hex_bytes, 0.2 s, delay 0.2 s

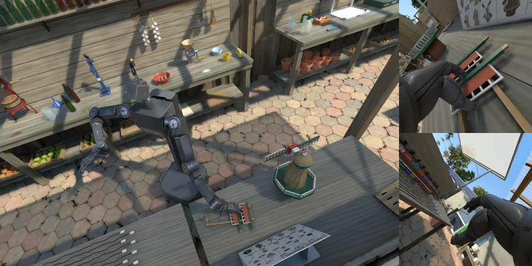R -956 1107 756, -50 66 -56, -9 -68 -72, 67, tips 13 -1 105, 20 79 105, 5 79 105, -9 34 55, -18 33 50. L 41 1389 515, 6 100 1, -99 6 -9, 65, tips 12 -1 105, 20 -78 105, 5 -78 105, -8 -34 56, -17 -32 50. Base. Camera 1408, -10 73 67, 99 14 0

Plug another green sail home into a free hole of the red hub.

80080080080080080029E8008008008008008008008008008008008008008008008008008008008008008908017F980180080C80180080A801800800800800800800800800800
